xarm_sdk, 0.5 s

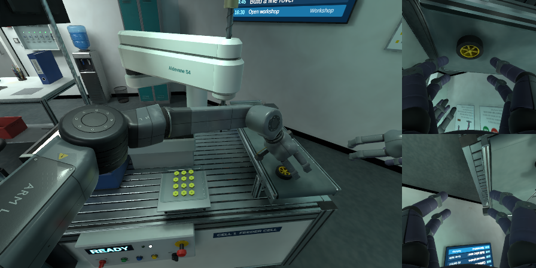R 509 -618 147, 59 -18 -79, 28 96 0, 87, tips 22 -54 176, 22 53 176, -22 53 176, -22 -53 176. L 572 -393 65, 9 -61 -79, 99 16 -1, 87, tips 22 53 176, 22 -53 176, -22 -53 176, -22 53 176. Camera 138 -8 526, 81 -7 -57, -9 -100 0
right.set_servo_cartesian([509.3, -617.5, 146.7, -179.9, 38.0, 163.5])
right.set_gripper_position(491)
right.move_thumb(22.1, -53.8, 176.0)
right.move_index(22.1, 52.8, 176.2)
right.move_middle(-22.1, 53.1, 176.0)
right.move_ring(-22.1, -53.5, 176.1)
left.set_servo_cartesian([572.0, -393.3, 65.3, -179.6, 38.0, 99.2])
left.set_gripper_position(488)
left.move_thumb(22.1, 53.4, 176.1)
left.move_index(22.1, -52.7, 176.1)
left.move_middle(-22.1, -53.1, 175.8)
left.move_ring(-22.1, 53.2, 175.8)

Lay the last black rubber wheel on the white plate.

right.set_servo_cartesian([509.3, -617.3, 146.7, -180.0, 38.0, 163.5])
right.set_gripper_position(492)
right.move_thumb(22.1, -54.0, 176.0)
right.move_index(22.1, 53.1, 176.2)
right.move_middle(-22.1, 53.4, 176.0)
right.move_ring(-22.1, -53.8, 176.1)
left.set_servo_cartesian([573.5, -396.9, 33.7, -179.8, 38.1, 99.2])
left.set_gripper_position(450)
left.move_thumb(22.1, 49.5, 176.1)
left.move_index(22.1, -50.0, 176.1)
left.move_middle(-22.1, -50.5, 175.9)
left.move_ring(-22.1, 50.5, 175.8)
